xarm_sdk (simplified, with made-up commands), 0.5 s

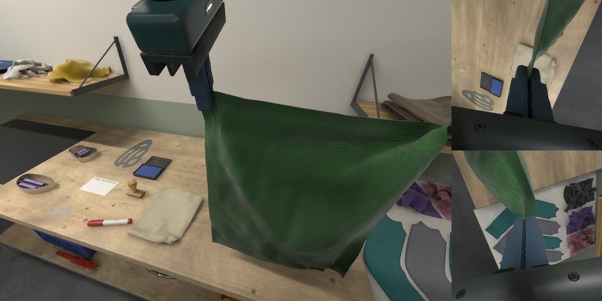R 294 -261 1113, 36 -10 -93, 90 -24 37, 2. L 368 28 1114, 36 -10 -93, -89 24 -38, 2. Base. Head 0 34. Camera 118 0 1200, 83 0 -56, 0 -100 0
right.set_servo_cartesian([293.7, -261.4, 1112.6, 158.1, 0.3, 75.2])
right.set_gripper_position(13)
left.set_servo_cartesian([368.4, 28.1, 1113.8, -157.8, 0.1, -105.1])
left.set_gripper_position(14)
base.move(0.0, 0.0, 0.0)
head.move(0.0, 34.3)

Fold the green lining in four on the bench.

right.set_servo_cartesian([299.5, -256.9, 1112.6, 158.1, 0.3, 76.0])
right.set_gripper_position(0)
left.set_servo_cartesian([370.1, 33.4, 1113.8, -157.8, 0.1, -104.9])
left.set_gripper_position(0)
base.move(-2.2, -0.9, -0.5)
